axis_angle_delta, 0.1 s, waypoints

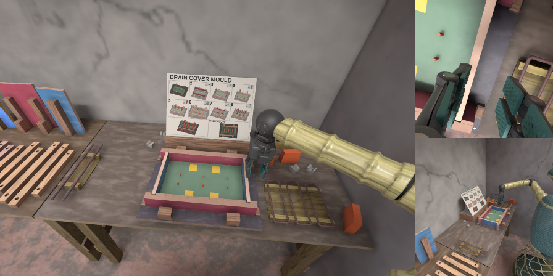R 593 -396 903, -1 1 -100, -6 -100 -1, 43. Base. Camera 117 -200 1492, 75 -1 -67, 1 -100 3

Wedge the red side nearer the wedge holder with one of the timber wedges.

position: 6.8 -3.4 0.4; rotation: -0.46 -0.28 -0.84 0.6
base: 0.0 0.0 0.0
